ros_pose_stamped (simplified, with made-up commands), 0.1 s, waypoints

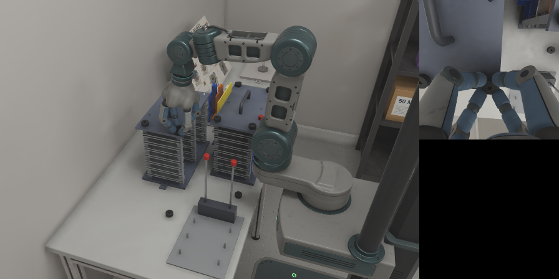R 518 -16 254, 9 0 -100, -71 71 -6, 19, tips 0 -18 157, 20 0 157, 0 20 157, -19 0 157. Base. Camera 136 866 951, 24 -75 -62, -95 -31 1
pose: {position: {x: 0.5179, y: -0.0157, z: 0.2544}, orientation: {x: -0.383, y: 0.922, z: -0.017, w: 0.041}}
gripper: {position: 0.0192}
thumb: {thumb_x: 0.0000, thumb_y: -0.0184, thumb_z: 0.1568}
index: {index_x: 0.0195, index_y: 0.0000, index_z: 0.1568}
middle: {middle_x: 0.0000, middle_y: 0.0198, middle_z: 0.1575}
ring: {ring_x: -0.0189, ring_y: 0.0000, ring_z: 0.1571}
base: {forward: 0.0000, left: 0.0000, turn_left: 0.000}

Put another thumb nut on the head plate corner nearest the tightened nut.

pose: {position: {x: 0.5177, y: -0.0159, z: 0.2527}, orientation: {x: -0.381, y: 0.923, z: -0.023, w: 0.044}}
gripper: {position: 0.0161}
thumb: {thumb_x: 0.0000, thumb_y: -0.0192, thumb_z: 0.1564}
index: {index_x: 0.0194, index_y: 0.0000, index_z: 0.1562}
middle: {middle_x: 0.0000, middle_y: 0.0197, middle_z: 0.1569}
ring: {ring_x: -0.0191, ring_y: 0.0000, ring_z: 0.1567}
base: {forward: -0.0001, left: 0.0000, turn_left: -0.001}
